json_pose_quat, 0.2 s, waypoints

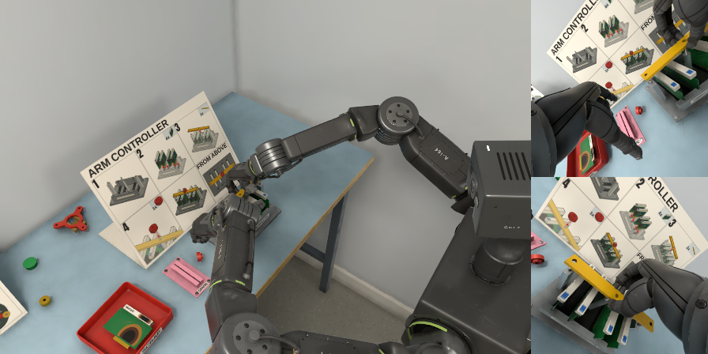R 639 -7 972, 0 0 -100, 100 2 0, 15, tips 13 24 104, 20 52 105, 5 52 105, -9 36 47, -17 33 44. L 590 156 981, 0 0 -100, -100 0 0, 61, tips 12 11 103, 12 -89 104, 6 -37 62, -8 -34 56, -17 -33 50. Base. Camera 119 593 1818, 42 -58 -70, -81 -59 1
{"right": {"position": [0.639, -0.007, 0.972], "rotation": [0.001, 0.701, 0.714, -0.001], "gripper": 0.015, "thumb": [0.013, 0.024, 0.104], "index": [0.020, 0.052, 0.105], "middle": [0.005, 0.052, 0.105], "ring": [-0.009, 0.036, 0.047], "little": [-0.017, 0.033, 0.044]}, "left": {"position": [0.590, 0.156, 0.981], "rotation": [0.000, -0.706, 0.709, 0.000], "gripper": 0.061, "thumb": [0.012, 0.011, 0.103], "index": [0.012, -0.089, 0.104], "middle": [0.006, -0.037, 0.062], "ring": [-0.008, -0.034, 0.056], "little": [-0.017, -0.033, 0.050]}, "base": [0.000, 0.000, 0.000]}

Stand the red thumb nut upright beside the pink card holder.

{"right": {"position": [0.640, -0.007, 0.970], "gripper": 0.001, "thumb": [0.015, 0.037, 0.100], "index": [0.019, 0.045, 0.103], "middle": [0.005, 0.047, 0.102], "little": [-0.017, 0.034, 0.044]}, "left": {"rotation": [0.001, -0.706, 0.708, 0.000], "gripper": 0.062, "thumb": [0.012, 0.012, 0.102], "index": [0.012, -0.090, 0.103]}}
